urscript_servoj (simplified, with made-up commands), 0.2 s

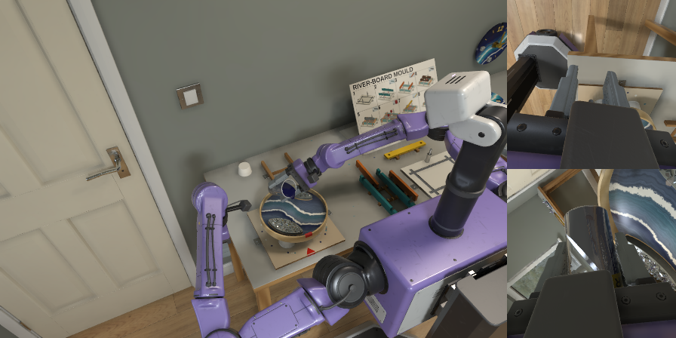R joints 105 11 69 91 -46 -15 85, 489 209 982, 13 86 -49, -40 -41 -82, 58. L joints 137 104 66 122 -24 -150 167, 345 447 1005, 1 -1 -100, 99 -12 1, 35. Torso joints 698. Base. Camera -248 507 1842, 70 -21 -69, -37 -92 -10
right: servoj([1.8301, 0.1901, 1.2100, 1.5886, -0.7950, -0.2696, 1.4842])
right: rq_move(98)
left: servoj([2.3965, 1.8128, 1.1532, 2.1375, -0.4190, -2.6243, 2.9182])
left: rq_move(161)
set_torso([0.698])
set_base([0.000, 0.000, 0.0000])

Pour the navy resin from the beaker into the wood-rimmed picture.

right: servoj([1.7899, 0.2078, 1.2437, 1.5982, -0.8643, -0.2608, 1.3696])
right: rq_move(106)
left: servoj([2.2701, 1.8562, 1.2914, 2.1264, -0.3878, -2.6830, 2.9839])
set_base([0.000, 0.000, 0.0005])
